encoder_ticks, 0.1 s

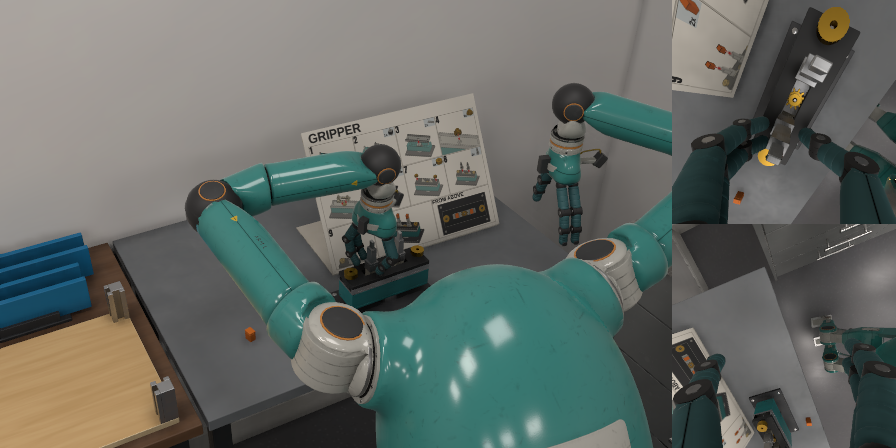R joints 101 109 -38 131 124 -103 -114, 336 -313 188, -1 0 -100, -98 18 1, 126, tips 0 -75 146, 12 74 147, -12 74 147. L joints 127 50 -72 116 -82 92 -57, 427 26 105, 12 0 -99, -87 -47 -10, 32, tips 0 25 145, 12 -24 147, -12 -24 147. Torso joints 345. Base. Camera -696 543 1060, 76 -30 -57, -37 -93 0
3193,3289,1618,3534,3456,878,752,126,0,-75,146,12,74,147,-12,74,147,3488,2613,1226,3366,1116,3099,1400,32,0,25,145,12,-24,147,-12,-24,147,345,0,0,2048

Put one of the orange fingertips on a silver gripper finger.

3193,3289,1618,3534,3457,879,752,126,0,-75,146,12,74,147,-12,74,147,3496,2616,1234,3361,1128,3108,1395,32,0,24,145,12,-24,147,-12,-24,146,345,0,0,2048
